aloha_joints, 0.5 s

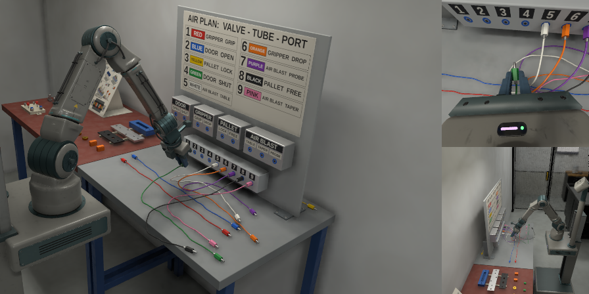R joints -25 32 -32 125 100 20 -102, 575 5 955, 49 8 -87, 15 -99 -1, 15. Torso joints 573. Base. Camera -425 -1118 1686, 67 62 -40, 70 -71 8
[-0.432, 0.552, -0.551, 2.178, 1.747, 0.351, -1.781, 0.13, 0.573, 0.000, 0.000, 0.000]

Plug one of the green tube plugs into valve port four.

[-0.416, 0.709, -0.547, 1.921, 1.420, 0.295, -1.212, 0.00, 0.573, 0.000, 0.000, 0.000]
